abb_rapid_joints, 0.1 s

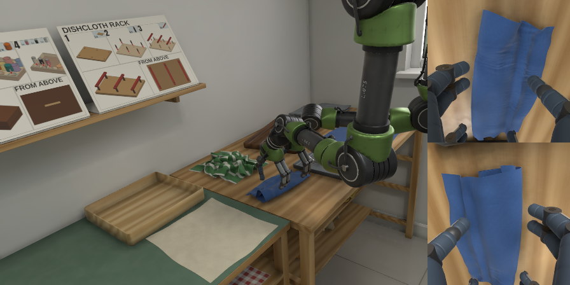R joints -25 -3 98 -20 -57 -149, 490 -68 51, 4 0 -100, -100 0 -4, 73, tips 0 -46 146, 12 45 147, -12 44 147. L joints -26 -1 96 -20 -57 -149, 501 55 56, 5 0 -100, 100 -1 5, 73, tips 0 46 145, 12 -44 147, -12 -45 147. Torso joints 714. Base. Camera -179 923 635, 70 -62 -35, -69 -71 -12
T_ROB_R: MoveAbsJ [-25.1,-3.1,98.0,-20.4,-57.0,-149.4], vmax, fine, tool0;
T_ROB_R: g_MoveTo 73.3;
T_ROB_R: Set_thumb [0.0,-45.9,145.6];
T_ROB_R: Set_index [11.5,44.6,146.9];
T_ROB_R: Set_middle [-11.5,44.4,146.7];
T_ROB_L: MoveAbsJ [-26.0,-0.8,96.3,-20.3,-57.4,-149.3], vmax, fine, tool0;
T_ROB_L: g_MoveTo 73.3;
T_ROB_L: Set_thumb [0.0,45.8,145.4];
T_ROB_L: Set_index [11.5,-44.4,146.7];
T_ROB_L: Set_middle [-11.5,-44.7,146.6];
Set_torso [713.8];
Set_base [0.0,0.0,0.0];

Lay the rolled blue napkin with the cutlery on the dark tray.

T_ROB_R: MoveAbsJ [-24.7,-2.1,95.2,-19.2,-57.4,-150.0], vmax, fine, tool0;
T_ROB_R: g_MoveTo 73.7;
T_ROB_R: Set_thumb [0.0,-46.2,145.6];
T_ROB_R: Set_index [11.5,45.0,146.9];
T_ROB_R: Set_middle [-11.5,44.8,146.7];
T_ROB_L: MoveAbsJ [-25.6,0.2,93.1,-19.1,-57.1,-149.6], vmax, fine, tool0;
T_ROB_L: g_MoveTo 74.1;
T_ROB_L: Set_thumb [0.0,46.6,146.0];
T_ROB_L: Set_index [11.5,-44.8,146.7];
T_ROB_L: Set_middle [-11.5,-45.0,146.6];
Set_base [0.0,0.1,0.0];
